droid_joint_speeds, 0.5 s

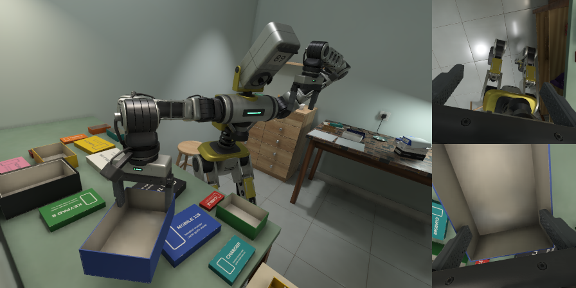R joints 115 74 -101 73 93 -104 30, 422 -528 190, 0 1 -100, -52 -86 -1, 98. L joints 151 37 -99 113 -35 98 -104, 256 113 354, 0 0 -100, 0 -100 0, 110. Torso joints 337. Base. Camera 811 -589 526, -78 46 -41, 46 88 11

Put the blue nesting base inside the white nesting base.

[0.00, 0.01, 0.00, 0.01, 0.00, 0.00, 0.00, 0.07, 0.00, 0.00, 0.00, 0.00, 0.00, 0.00, 0.00, 0.00, 0.000, 0.000, 0.000, -0.267]
